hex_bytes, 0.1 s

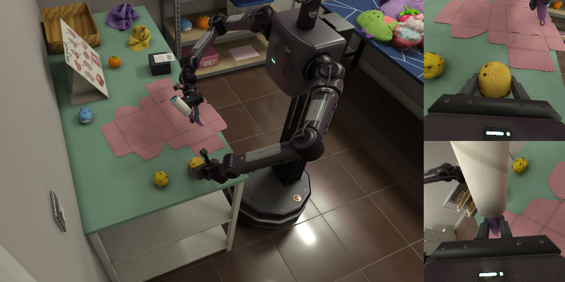R -34 1110 1114, 19 44 -88, -78 61 14, 21. L -13 1191 906, -41 64 65, 84 0 54, 68. Base. Camera 2015, 3 75 66, 100 -4 0

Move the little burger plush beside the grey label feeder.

800800800800800800FF38AE7FA76280080080063C800800800
